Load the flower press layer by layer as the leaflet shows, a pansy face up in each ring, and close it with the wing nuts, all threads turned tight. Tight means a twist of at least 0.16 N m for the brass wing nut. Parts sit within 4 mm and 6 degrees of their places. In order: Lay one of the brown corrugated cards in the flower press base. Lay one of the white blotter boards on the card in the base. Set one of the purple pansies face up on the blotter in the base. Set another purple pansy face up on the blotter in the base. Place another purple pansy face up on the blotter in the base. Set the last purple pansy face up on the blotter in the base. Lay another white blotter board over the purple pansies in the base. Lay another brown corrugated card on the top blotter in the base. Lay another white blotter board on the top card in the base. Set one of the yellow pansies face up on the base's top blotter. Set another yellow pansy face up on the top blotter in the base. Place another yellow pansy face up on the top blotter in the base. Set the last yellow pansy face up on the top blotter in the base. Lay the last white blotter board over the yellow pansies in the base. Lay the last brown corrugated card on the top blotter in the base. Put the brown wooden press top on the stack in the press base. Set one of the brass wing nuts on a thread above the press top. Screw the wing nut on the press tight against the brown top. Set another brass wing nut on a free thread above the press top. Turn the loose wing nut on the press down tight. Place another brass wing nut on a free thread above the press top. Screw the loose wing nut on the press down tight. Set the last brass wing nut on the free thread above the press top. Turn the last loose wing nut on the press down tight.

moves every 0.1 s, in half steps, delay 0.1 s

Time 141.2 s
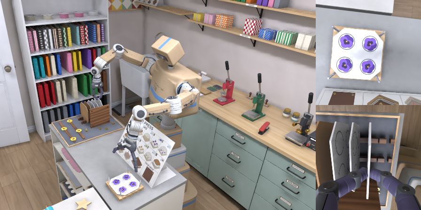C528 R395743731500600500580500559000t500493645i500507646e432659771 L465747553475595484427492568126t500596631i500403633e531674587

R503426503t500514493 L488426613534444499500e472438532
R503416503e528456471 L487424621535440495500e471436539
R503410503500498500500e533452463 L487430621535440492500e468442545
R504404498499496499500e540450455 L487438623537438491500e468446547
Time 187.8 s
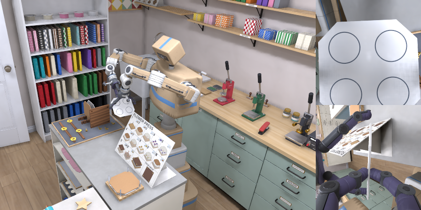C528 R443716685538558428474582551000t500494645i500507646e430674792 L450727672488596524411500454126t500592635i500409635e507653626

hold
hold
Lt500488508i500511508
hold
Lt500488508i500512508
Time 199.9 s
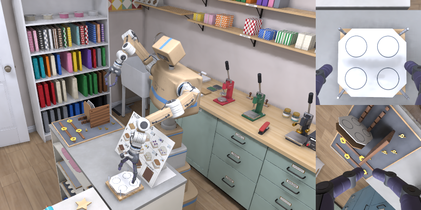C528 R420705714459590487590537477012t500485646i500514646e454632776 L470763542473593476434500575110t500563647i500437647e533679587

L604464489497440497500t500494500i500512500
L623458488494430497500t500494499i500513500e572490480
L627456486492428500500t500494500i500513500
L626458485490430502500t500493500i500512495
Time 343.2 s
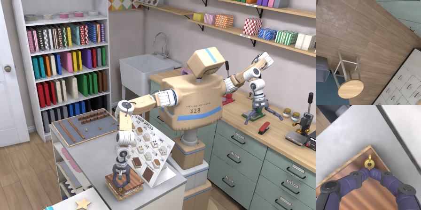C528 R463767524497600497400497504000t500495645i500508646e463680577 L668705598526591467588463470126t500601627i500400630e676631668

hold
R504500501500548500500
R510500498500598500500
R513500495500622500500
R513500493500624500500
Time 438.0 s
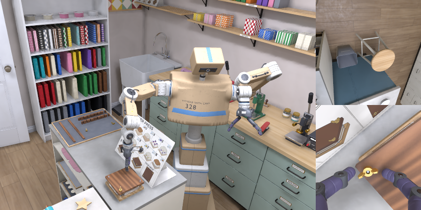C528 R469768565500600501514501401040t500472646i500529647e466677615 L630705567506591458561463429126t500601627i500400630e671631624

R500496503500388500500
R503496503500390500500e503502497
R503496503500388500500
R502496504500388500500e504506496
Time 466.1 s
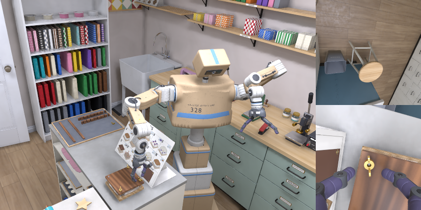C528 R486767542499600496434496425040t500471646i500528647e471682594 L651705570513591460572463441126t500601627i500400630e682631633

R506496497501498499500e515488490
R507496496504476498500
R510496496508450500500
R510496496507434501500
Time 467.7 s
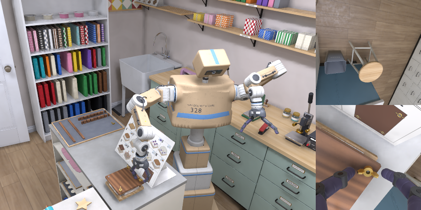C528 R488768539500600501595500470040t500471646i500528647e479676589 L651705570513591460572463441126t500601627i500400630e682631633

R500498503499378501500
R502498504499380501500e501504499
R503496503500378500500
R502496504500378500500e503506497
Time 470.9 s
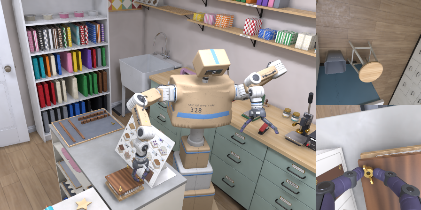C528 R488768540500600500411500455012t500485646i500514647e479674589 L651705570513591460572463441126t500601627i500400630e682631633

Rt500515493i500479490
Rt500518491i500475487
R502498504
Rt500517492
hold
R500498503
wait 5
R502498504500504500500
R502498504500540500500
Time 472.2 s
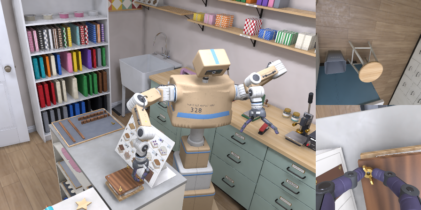C528 R488768540500600500410500456009t500487645i500513646e479674589 L651705570513591460572464441126t500601627i500400630e682631633

R500498503500584500500
R500498503500612500500
R502498504500620500500
R502498504500618500500
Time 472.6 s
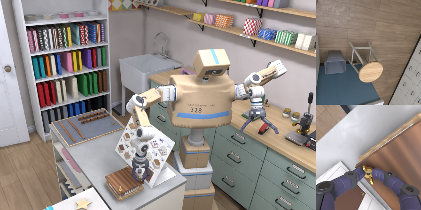C528 R488768540500600500401500516009t500487645i500513646e478677589 L651705570513591460572464441126t500601627i500400630e682631633

R502498504500618500500
R502498504500618500500
R503498503500618500500
R503498503501620501500e510502493
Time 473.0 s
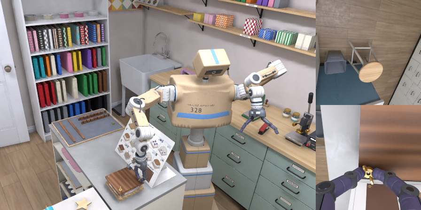C528 R488768540500600500457501591009t500487645i500513646e477681590 L651705570513591460572463441126t500601627i500400630e682631633

R503498503501618501500
R503496503500620500500e510500496
R503498503500618500500e507500496
R503498503500618500500
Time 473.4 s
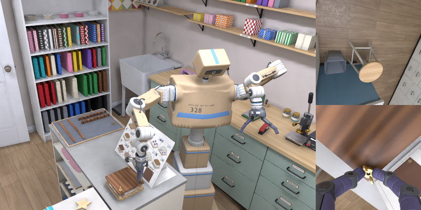C528 R488768540500600500531500595009t500487645i500513646e477681589 L651705570513591460572463441126t500601627i500400630e682631633

R503496503499620501500e506500497
R503496503500618500500
R503496503500618500500e507500496
R503498503500620500500e507496496
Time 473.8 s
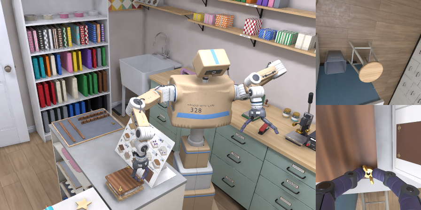C528 R488768540500600500596500529009t500487645i500513646e477681589 L651705570513591460572463441126t500601627i500400630e682631633

R503498503500620500500
R501496501500618500500e504502496
R501496501500620500500
R501496501500620500500e507502496
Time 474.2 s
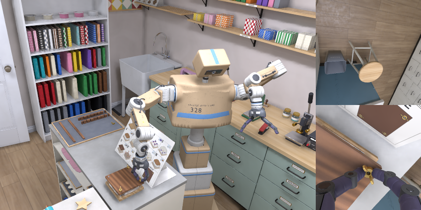C528 R488768540500600500589500455009t500487646i500512646e477681589 L651705570513591460572463441126t500601627i500400630e682631633

R502498504500620500500e508498497
R502496504500618500500
R502496504500620500500e504500498
R500498503500620500500
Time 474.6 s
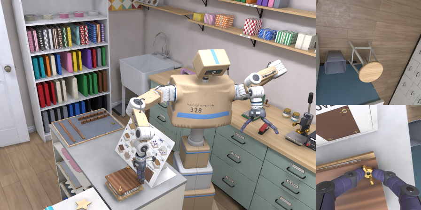C528 R488768540501600500512500401009t500487645i500512646e477681589 L651705569513591460572464441126t500601627i500400630e682631633

R502496504500618500500e506500497
R502496504500618500500
R502498504500616500500
R502498504500582500500
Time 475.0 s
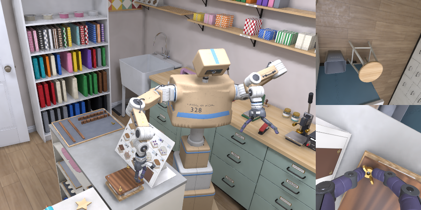C528 R488768539501600500433501426009t500487645i500513646e477682589 L651705569513591460572463441126t500601627i500400630e682631633

R502496504
R502496504500506503500
hold
R502496504500500500500
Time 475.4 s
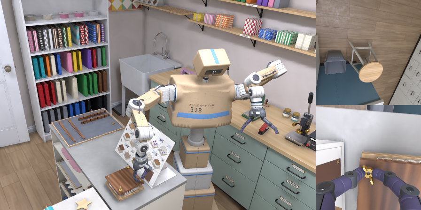C528 R488768539500600500423500437009t500487645i500513646e477683589 L651705570513591460572463441126t500601627i500400630e682631633

Rt500514494i500478490
Rt500506498i500491497
Rt500499500i500501500
Rt500497500i500503500
Rt500496500i500504500
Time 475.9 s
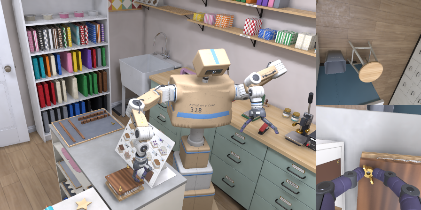C528 R488768540500600500423500437012t500486646i500514647e477683589 L651705570513591460572463441126t500601627i500400630e682631633

Rt500486500i500514500
hold
Ri500510500
Rt500497500
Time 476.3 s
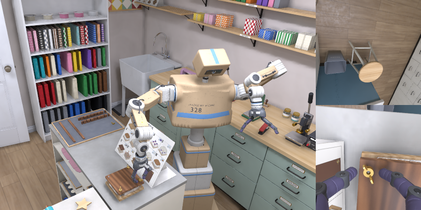C528 R488768540500600500423500437036t500473646i500526647e477683589 L651705570513591460572463441126t500601627i500400630e682631633

hold
R502496504500496500500
R502496504500460500500
R503494503500414500500e507484496
R501492501500386500500
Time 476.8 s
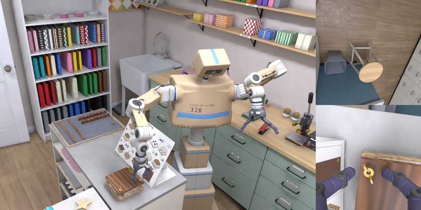C528 R488768540500600500430501428040t500471646i500528647e477683589 L651705570513591460572463441126t500601627i500400630e682631633

R500492503500380500500
R502494504500378500500
R503496503500378500500e508482497
R503496503500378500500
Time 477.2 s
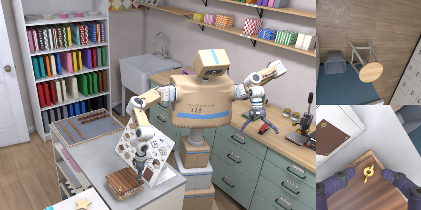C528 R488768540500600500508500400040t500471646i500528647e478679589 L651705570513591460572463441126t500601627i500400630e682631633

R503496503500382500500
R502496504500384500500e507502496
R502496504500382500500
R500496503500386500500e503506497
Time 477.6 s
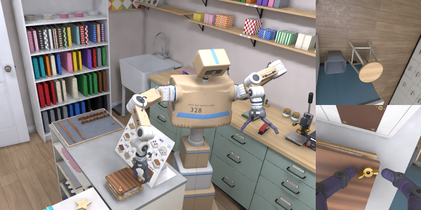C528 R488768540500600500582500443040t500471646i500528647e479676589 L651705570513591460572463441126t500601627i500400630e682631633

R500496503500386500500
R502498504500384500500
R503496503500384500500e507502496
R503496503500384500500
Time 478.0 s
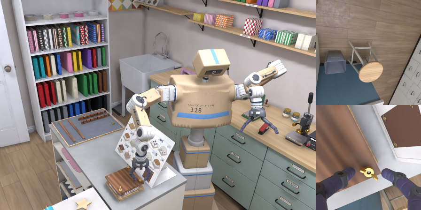C528 R488768540500600500597500523040t500471646i500528647e479676589 L651705569513591460572463441126t500601627i500400630e682631633

R502496504500386500500e503506497
R502496504500384500500
R500496503500384500500e503506497
R503496503499384499500
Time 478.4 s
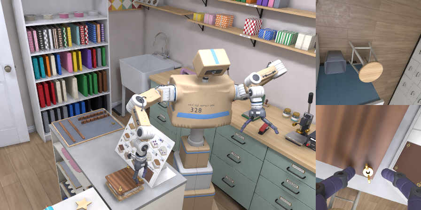C528 R488768540500600500547500589040t500471646i500528647e479676589 L651705570513591460572463441126t500601627i500400630e682631633

R502498504500384500500e501504499
R502496504499382501500
R502496504500382500500e507502496
R503496503500382500500e504508496
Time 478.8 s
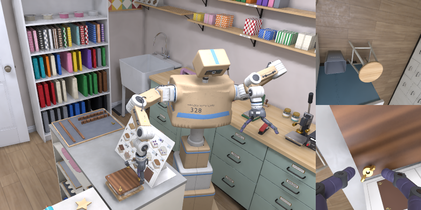C528 R488768540500600500454500589040t500471646i500528647e478676589 L651705570513591460572464441126t500601627i500400630e682631633

R501498501500384500500
R500496503500384500500e507500496
R502496504499384499500
R502496504499382499500
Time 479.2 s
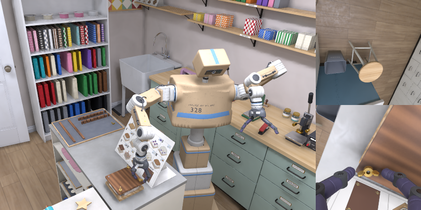C528 R488768539500600500406500535040t500471646i500528647e479676589 L651705569513591460572463441126t500601627i500400630e682631633

R503496503500386500500
R503496503500422500500
R501496501500464500500
R500496503
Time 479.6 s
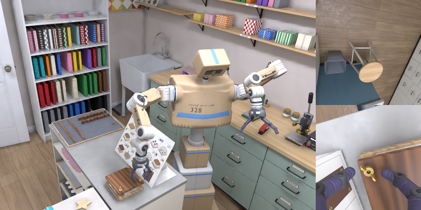C528 R488768540500600500408500461040t500471646i500528647e479674589 L651705570513591460572463441126t500601627i500400630e682631633

hold
Rt500504500i500496500
Rt500505500i500495500
R503498503t500505500i500495500
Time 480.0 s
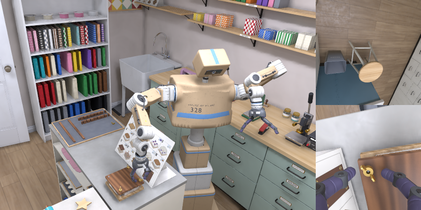C528 R488768540501600500409501458037t500473646i500527647e479674589 L651705570513591460572463441126t500601627i500400630e682631633

R503500503t500505500i500495500
R502500504t500505500i500495500
Rt500505500i500495500
R502498504t500505500i500495500
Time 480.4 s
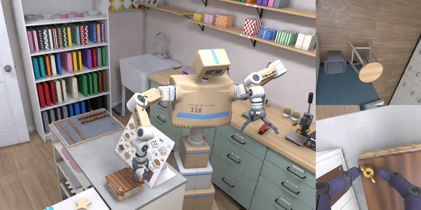C528 R488768540500600500409501458024t500480646i500521647e479674589 L651705569513591460572463441126t500601627i500400630e682631633

Rt500505500i500495500
Rt500505500i500495500
Rt500505500i500495500
Rt500501500i500494500
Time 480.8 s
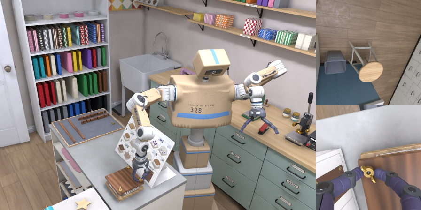C528 R488768540501600500409501458013t500486647i500515647e479674589 L651705570513591460572463441126t500601627i500400630e682631633

Rt500505498i500492497
R501498501500504500500t500511495i500483492
R501498501500540500500t500518491i500475486
R503496503499584501500i500476487
R503496503499610501500t500518492i500476488
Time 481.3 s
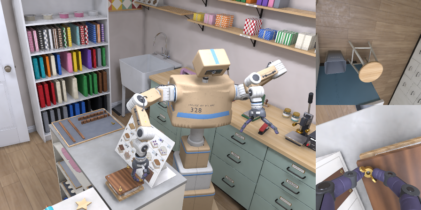C528 R488769540500600500401500486009t500487646i500513646e479676589 L651705570513591460572463441126t500601627i500400630e682631633

R502496504500618500500
R502496504500618500500
R502496504500618500500
R502496504500620500500
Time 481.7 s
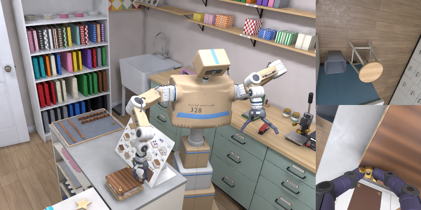C528 R488769540500600500418500558009t500487646i500513646e478679589 L651705569513591460572464441126t500601627i500400630e682631633

R502496504500620500500e510510496
R502494504501620501500
R502494504501620501500e508500494
R502496504500618500500
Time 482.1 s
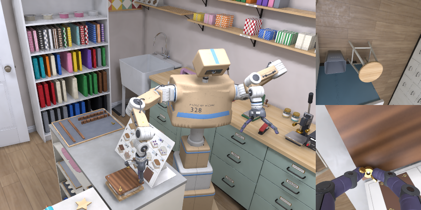C528 R488769540500600500492500600009t500487646i500513646e477681589 L651705569513591460572463441126t500601627i500400630e682631633

R502496504499616501500e506500497
R502496504500620500500e507496496
R502494504500618500500
R502494504500618500500e510500496
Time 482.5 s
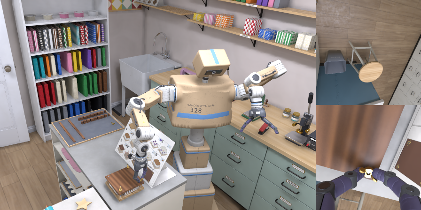C528 R488769540500600500570500571009t500487646i500513646e477681589 L651705570513591460572463441126t500601627i500400630e682631633

R502496504500616500500
R502494504500620500500e510500496
R502494504500618500500 Le498498493
R503494503500620500500e508500494
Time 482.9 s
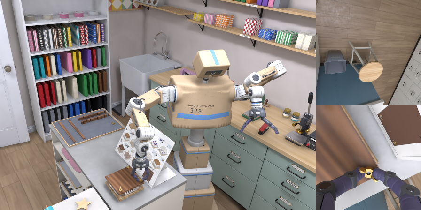C528 R488769540500600500600500495009t500487646i500513646e477681590 L651705569513591460572463441126t500601627i500400630e682632633

R503496503500620500500e508500494
R502496504500616500500
R502494504500618500500e506498497
R502494504500618500500
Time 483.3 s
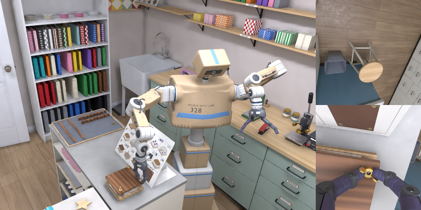C528 R488769540500600500560500420009t500487646i500513646e477681589 L651705569513591460572464441126t500601627i500400630e682631633

R502494504500618500500e510500496
R503496503500616500500e504498496
R503496503500620500500
R502494504500620500500e503508497
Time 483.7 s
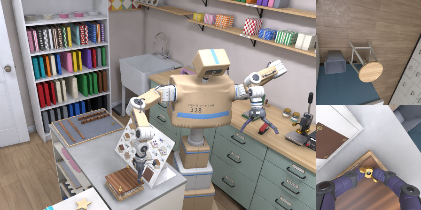C528 R488769540500600501480501402009t500487646i500513646e478681589 L651705569513591460572463441126t500601627i500400630e682631633

R502494504500616500500
R502494504499578501500
R502496504499534501500
Rt500514494i500481492
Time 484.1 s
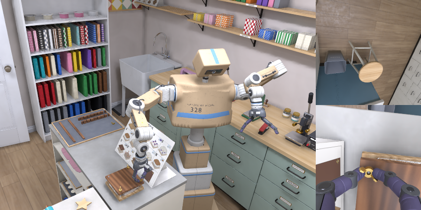C528 R488769540500600500422500437009t500487646i500513646e477683589 L651705569513591460572463441126t500601627i500400630e682631633

Rt500508497i500489496
R502494504500500500500t500507497i500491496
Rt500503499i500496499
Rt500500499i500500499
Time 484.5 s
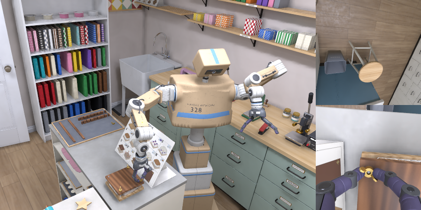C528 R488769540500600500422500437012t500486646i500515647e477683589 L651705569513591460572463441126t500601627i500400630e682631633

Rt500498500i500502500
Rt500496500i500504500
Rt500486500i500514500
Rt500486500i500515500
Rt500491500i500511500
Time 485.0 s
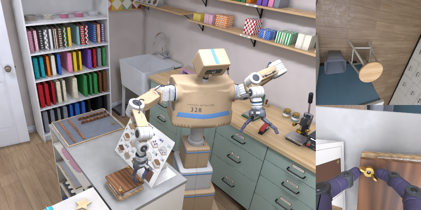C528 R488768540500600500422500437028t500477646i500522647e477683589 L651705570513591460572463441126t500601627i500400630e682631633

Ri500503500
hold
R503496503500496500500
R503496503500460500500
R501494501500414500500
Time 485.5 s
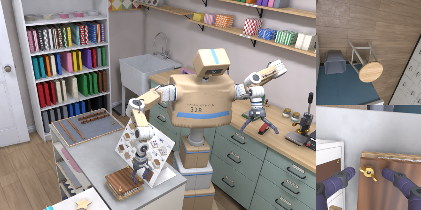C528 R488768540500600500423500436040t500471646i500529647e477683589 L651705570513591460572463441126t500601627i500400630e682631633

R500492503500386500500
R502492504500378500500e508478497
R502494504500378500500e508480497
R503494503500378500500
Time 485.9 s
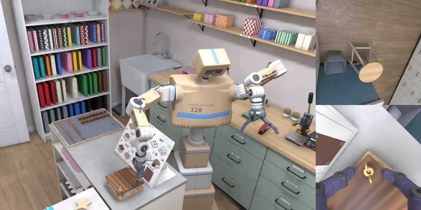C528 R488768539500600500485500401040t500471646i500528647e478680589 L651705569513591460572463441126t500601627i500400630e682631633

R503494503500382500500
R502496504500386500500
R500498503500390500500
R503496503500392500500e507502496
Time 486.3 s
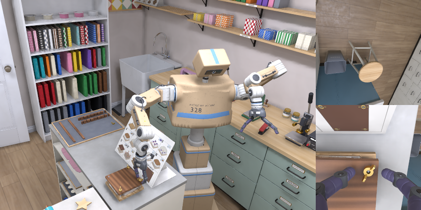C528 R488767540500600500566500425040t500471646i500528647e478677589 L651705569513591460572463441126t500601627i500400630e682631633

R503496503500392500500
R502496504500390500500e507502496
R502496504500392500500
R502496504500390500500e503506497
